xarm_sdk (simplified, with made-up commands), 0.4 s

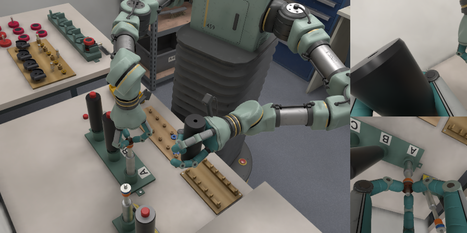R 627 22 202, 0 0 -100, 41 91 0, 17, tips 0 -18 132, 14 8 132, -14 8 132. L 654 192 321, 92 -40 0, -40 -92 0, 29, tips 0 -13 124, 19 -14 147, -28 -14 147. Base. Camera 1047 434 871, -61 -39 -69, -59 81 7
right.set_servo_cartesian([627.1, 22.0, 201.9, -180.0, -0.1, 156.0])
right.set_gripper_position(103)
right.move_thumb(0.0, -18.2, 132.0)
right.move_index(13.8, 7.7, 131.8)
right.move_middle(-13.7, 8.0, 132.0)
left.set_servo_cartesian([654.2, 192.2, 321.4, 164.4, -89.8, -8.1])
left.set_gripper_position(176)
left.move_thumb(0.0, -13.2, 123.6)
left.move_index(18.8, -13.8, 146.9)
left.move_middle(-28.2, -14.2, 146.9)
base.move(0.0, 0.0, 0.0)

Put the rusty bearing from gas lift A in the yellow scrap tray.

right.set_servo_cartesian([618.6, 16.8, 237.4, -179.9, -0.1, 157.5])
right.set_gripper_position(15)
right.move_thumb(0.0, -13.3, 129.2)
right.move_index(7.6, 4.1, 127.7)
right.move_middle(-7.6, 4.2, 128.1)
left.set_servo_cartesian([654.0, 192.3, 321.9, 175.6, -89.5, -19.3])
left.set_gripper_position(218)
left.move_thumb(0.0, -28.0, 110.3)
left.move_index(18.1, 1.8, 144.6)
left.move_middle(-31.6, -5.8, 146.1)
